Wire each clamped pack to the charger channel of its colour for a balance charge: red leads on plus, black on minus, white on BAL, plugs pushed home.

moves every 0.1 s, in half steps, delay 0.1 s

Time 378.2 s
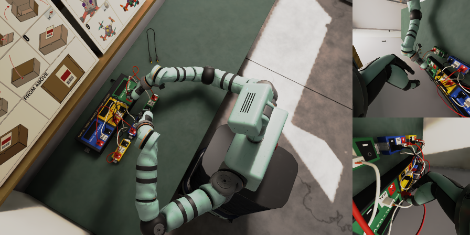C568 R468812406441574532453500412002t514528605i513548605m506538553e566806434 L484762355444577530453500412010t512476604i512444606m506463562e503754256

R504496500
hold
hold
R504506498504500506500
R506512496506500510500
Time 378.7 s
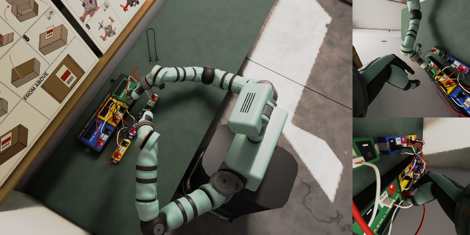C568 R468812406440574532453500412002t514528605i513548605m506538553e567807434 L484762355444577530453500412010t512476604i512444606m506463562e503754256

R506512498504500508500
R504508500
R502506500
R502504500
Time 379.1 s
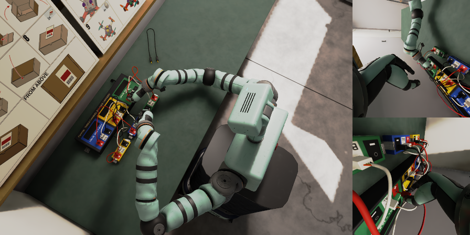C568 R468815405437570534453500412002t514528605i513548605m506538553e568809434 L484762355444577530453500412010t512476604i512444606m506463562e503754256

R504504500
R504504500
hold
hold
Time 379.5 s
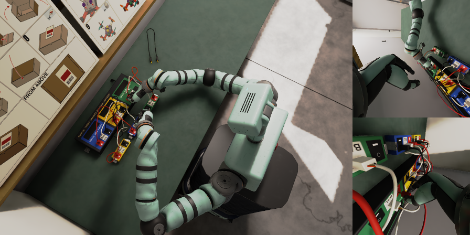C568 R468816405437570534453500412002t513528605i513548605m506538553e569810434 L484762355444577530453500412010t512476604i512444606m506463562e503754256

hold
hold
R502498502496500496500t501509497i501492498
R502498504492500494500i501493498
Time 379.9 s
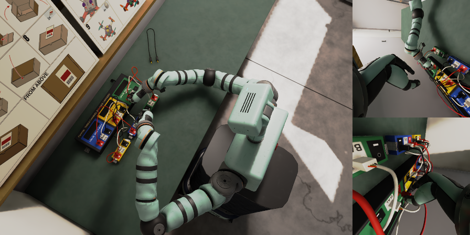C568 R468816405438571533453500412002t513528604i513548606m506538553e568810434 L484762355444577530453500412010t512476604i512444606m506463562e503754256

R504502504494502498500t501508498
R504508504496504502500t502508498i502490497
R502510504496504502500t502510497i502488496
R502510504496506502500t502511496i502487495
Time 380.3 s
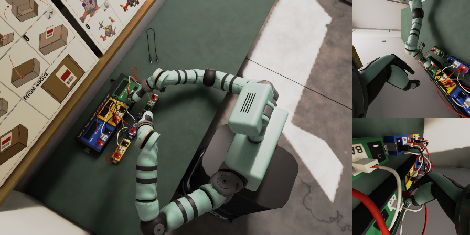C568 R468818406439573531451496413001t513529604i513549606m506538553e569811433 L484762355444577530453500412010t512476604i512444606m506463562e503754256

R502512504496506502500t502513496i502486495
R502514504496506502500t503514495i503484494
R502516506494506502500
R502518508494506502500
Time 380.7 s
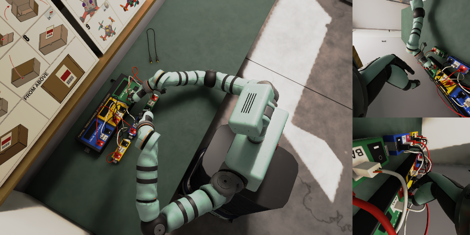C568 R468819406439573531447492415000t512531604i513550606m506538553e570813433 L484762355444577530453500412010t512476604i512444606m506463562e503754256

hold
hold
hold
R502504502t502506498i501491497e498508492
R504500500500500500500t500499500i500499500e498506492
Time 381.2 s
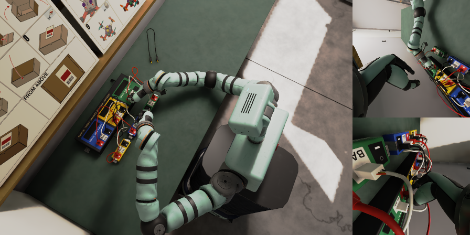C568 R468820406438572531446490416000t511531603i514550606m506538553e571814433 L484762355444577530453500412010t512476604i512444606m506463562e503754256

R504500500i500501500
R504498500t500498500i500501500
R510490498i500501499
R516480494t501497500i500502499
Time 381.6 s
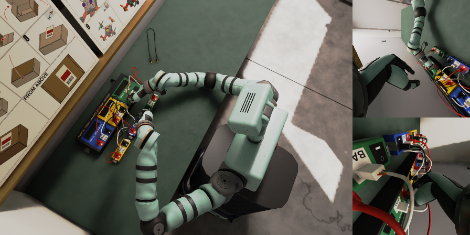C568 R469820406439573531446490416003t511529603i513553607m506538553e571815432 L484762356444577530453500412010t512476604i512444606m506463562e503754256

R520470492i500502499
R522462491t500499500i500502500
R524456489t501499500m500499504
R524452489t501498501i499500500m500500505
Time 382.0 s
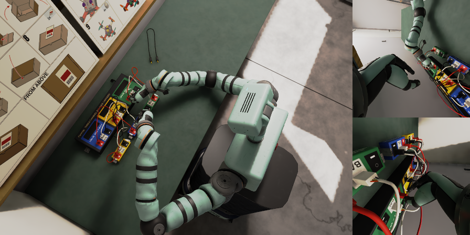C568 R472814404438572531446490416006t511527603i513555606m506538553e572814434 L484762355444577530453500412010t512476604i512444606m506463562e503754256

R516468492i500499500m500500505
R508488498m499500504
Rm499500502
Rm500500502
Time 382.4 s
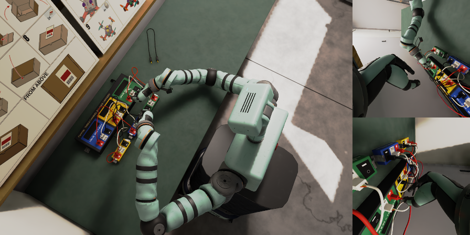C568 R475808402439572531446490416008t512525604i513555606m505537559e571812435 L484762355444577530453500412010t512476604i512444606m506463562e503754256

Rm500500502
hold
R504488510498502498500t500496500i499503499
R509472530496508492500m500500501
R513464550492514486500
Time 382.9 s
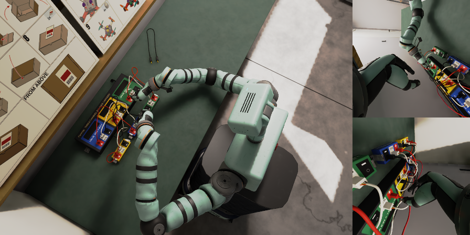C568 R476807404440574531445490417010t512524604i513556605m505537561e571811435 L484762355444577530453500412010t512476604i512444606m506463562e503754256

R516462566490518482500i500501500
R518466574488522480500m500499501
R518472576484524480500
R518478576484522480500
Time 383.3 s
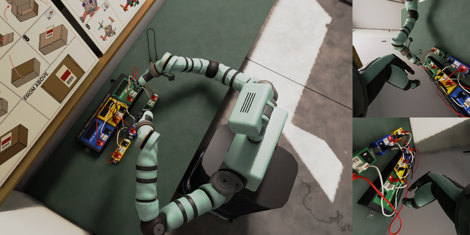C568 R479800419456584532432493427013t512522604i513557605m505537562e571803442 L484762355444577530453500412010t512476604i512444606m506463562e503754256

R518486576484522480500e504474518
R518490576482524482500
R518496576482524484500
R518500576482522484500
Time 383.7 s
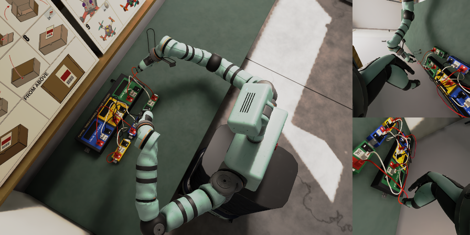C568 R483798436475593526419495441013t512522604i513557605m505536562e572797447 L484762355444577530453500412010t512476604i512444606m506463562e503754256

R518506576480522484500
R518512578480524486500
R518520578480524486500
R518530578478522487500
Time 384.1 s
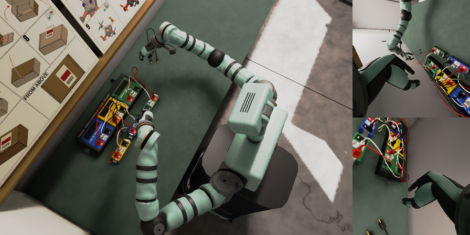C568 R487801453490599514410498457013t512522604i513557605m505536562e575792450 L484762355444577530453500412010t512476604i512444606m506463562e503754256

R520542577478522489500
R518550566482520492500
R515548552488514494500
R511544538492508496500
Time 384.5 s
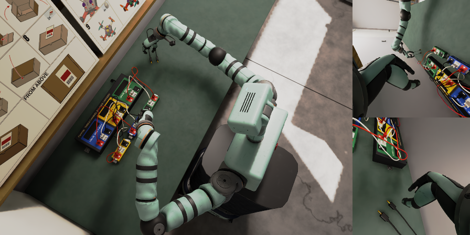C568 R491813470500600498404500472013t512522604i513557605m505536562e576791452 L484762356444577530453500412010t512476604i512444606m506463562e503754256

R507536522498504498500
R506524510
R506508502
R504500500
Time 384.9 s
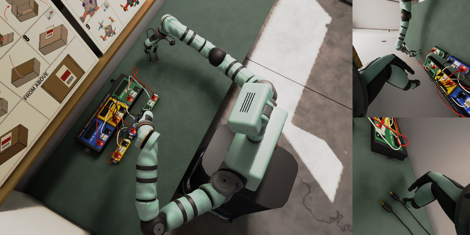C568 R492819474501600497403500474013t512522604i513557605m505536562e577792452 L484762356444577530453500412010t512476604i512444606m506463562e503754256

hold
hold
R502512494500502500500
R502530492502504502500
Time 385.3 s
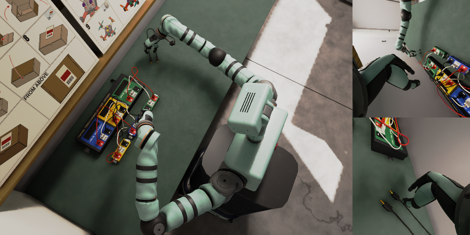C568 R492820474501600497403500475013t512522604i513557605m505536562e577793452 L484762356444577530453500412010t512476604i512444606m506463562e503754256

R502536492504504502500
R504536494504506502500
R504530494504504502500
R502524496
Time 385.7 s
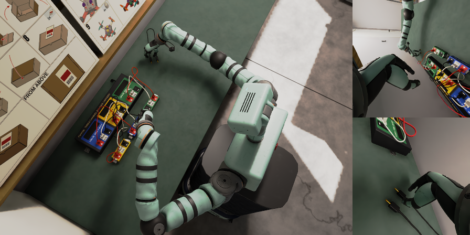C568 R492829473500600500402500478013t512522604i513557605m505536562e580800452 L484762356444577530453500412010t512476604i512444606m506463562e503754256

R502518496
R502512498
hold
R504500498
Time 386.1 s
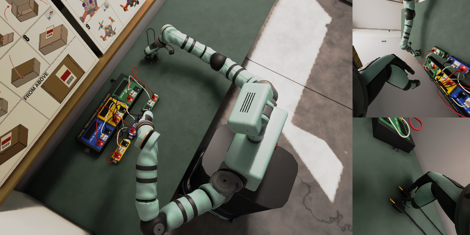C568 R492832472500600500402500478013t512521604i513557605m505536562e580801451 L484762356444577530453500412010t512476604i512444606m506463562e503754256

R504498498
Rt501499500
Rt501502500i500498500
Rt501504500i500496500
R502496498
Rt500504500i500496500
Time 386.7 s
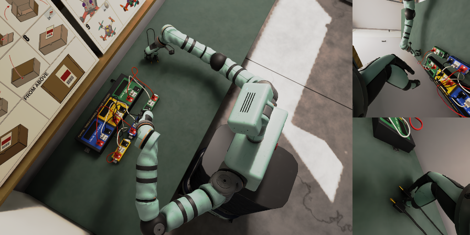C568 R492832472500600500403500478009t512524604i513555605m505536562e580801451 L484762356444577530453500412010t512476604i512444606m506463562e503754256

Rt500504500i500496500
Ri500496500
Rt500504500i501495500
Rt500504500i501495500
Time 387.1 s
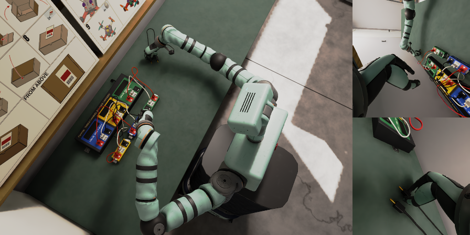C568 R492832472500600500403500478003t513528604i513551605m505536562e580801451 L484762356444577530453500412010t512476604i512444606m506463562e503754256

Rt500502499i500497499
Rt501508497i501491496m500500498
Rt502514495i503485494m500500497
Rt502517494i503484494
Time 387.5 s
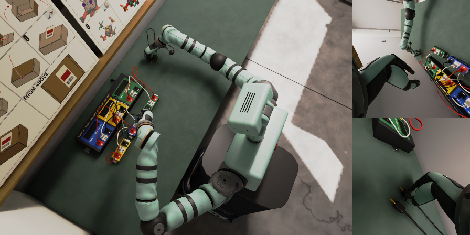C568 R492832472500600500402500478001t513529604i513549605m505536561e580801451 L484762356444577530453500412010t512476604i512444606m506463562e503754256

Rm500500497
Rm500500497
hold
Ri502484493m500500497
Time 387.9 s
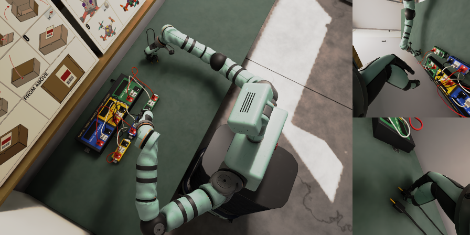C568 R492832472500600500402500478000t513529604i515548605m505536558e580801451 L484762356444577530453500412010t512476604i512444606m506463562e503754256

hold
hold
Rt503517494m500500498
hold
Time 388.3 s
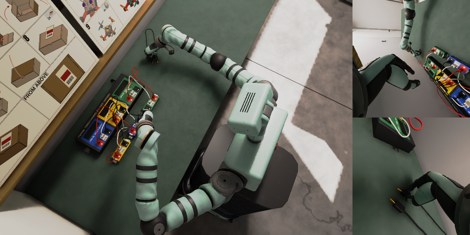C568 R492832472500600500402500478000t512530604i517548605m505536555e580801451 L484762356444577530453500412010t512476604i512444606m506463562e503754256

hold
Rt505516494m500501499
hold
hold
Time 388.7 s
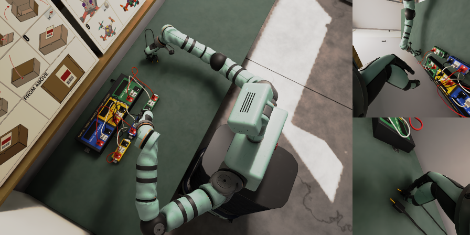C568 R492832472500600500402500478000t513530604i517548605m505537553e580801451 L484762356444577530453500412010t512476604i512444606m506463562e503754256

R506478496500502500500
R512460492500506500500
R528456487500514500500
R547460477500522500500t505517493
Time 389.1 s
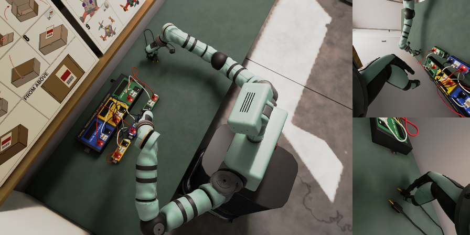C568 R494827471500600500402500481000t513530604i517548605m505537553e581801452 L484762356444577530453500412010t512476604i512444606m506463562e503754256

R567468468500528500500
R583478458498532500500
R589486452498532500500e581522522
R589490452498530500500e578516518
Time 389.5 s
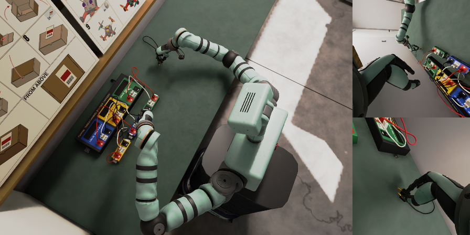C568 R511821462499600501400499507000t514530604i517549605m505537553e602807460 L484762356444577530453500412010t512476604i512444606m506463562e503754256

R591494452498528498500e576506516
R591498454498528498500
R589500454498530498500t505516494
R587504454496530498500
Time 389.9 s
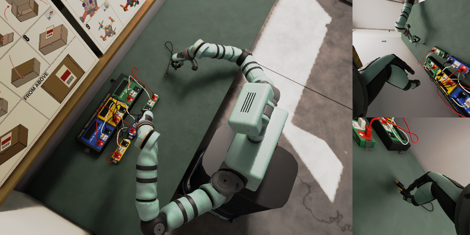C568 R529821453499600501403499526000t514530604i517549605m505537553e615807463 L484762356444577530453500412010t512476604i512444606m506463562e503754256

R573506462498528500500e550488507
R555510471498524498500e534494503
R536514481498516498500e520500498
R522518491500510498500
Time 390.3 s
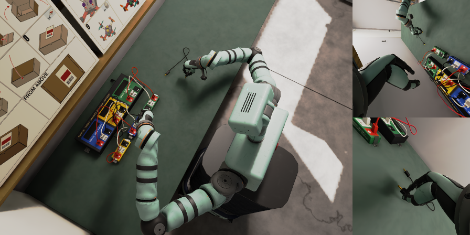C568 R543823446499600500410499545001t516530604i517549605m505537553e627804465 L484762356444577530453500412010t512476604i512444606m506463562e503754256

R510512494
hold
R502496500
hold
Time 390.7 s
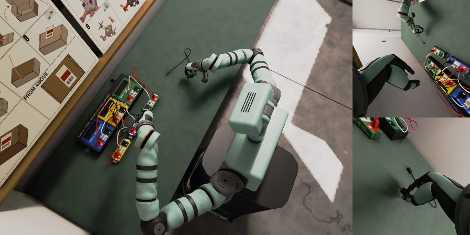C568 R545825445500600500412500547001t517530604i517548605m505537553e630805464 L484762356444577530453500412010t512476604i512444606m506463562e503754256

R502498500t502514495i499486494
R502510502t501510497i498490496
R502522502t500508498i499493497
R502524500t498506498i500495498
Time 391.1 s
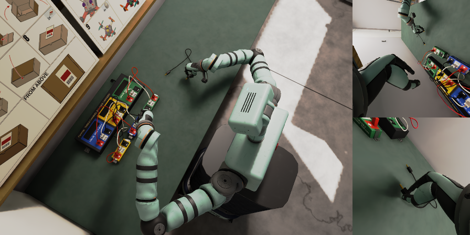C568 R545828445500600500412500547001t517529604i513549605m505537553e631807463 L484762356444577530453500412010t512476604i512444606m506463562e503754256

R502518500496500502500t497505499i500496499
R504510502486500508500t498503499i501497499m500500501
R504504504476500513500m500500502
R504500504472500515500t499502499i500497499m500500503
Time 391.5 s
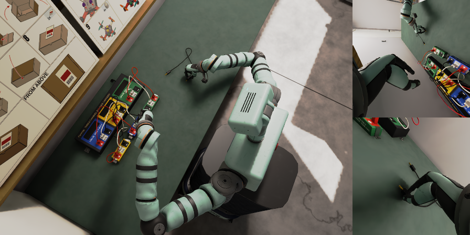C568 R545831446495599490412500547002t514529604i514550605m505537554e636811461 L484762356444577530453500412010t512476604i512444606m506463562e503754256

R506498504470500515500m500499503e533530479
R506498504470500517500i500498499m500499503
R504500502470500517500i500498500
R504500502472500515500t500502500m500500502
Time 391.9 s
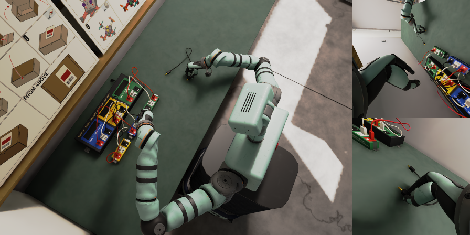C568 R545832446483593467412500547002t513528604i513550605m505536557e643817456 L484762356444577530453500412010t512476604i512444606m506463562e503754256

R504500504472500515500
R502500504470500517500
R504500502470500517500m500500501
R504500502470500515500
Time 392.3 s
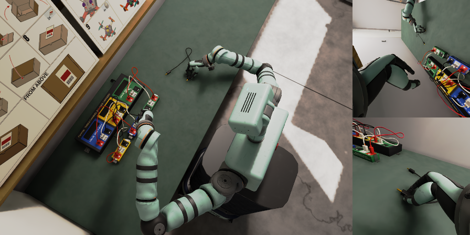C568 R545832446472580446412500547002t513528605i513550606m505536559e648822451 L484762356444577530453500412010t512476604i512444606m506463562e503754256

R504502502470500515500e503534470
R502502502472502517500
R502502502472502517500
R504502502470500515500
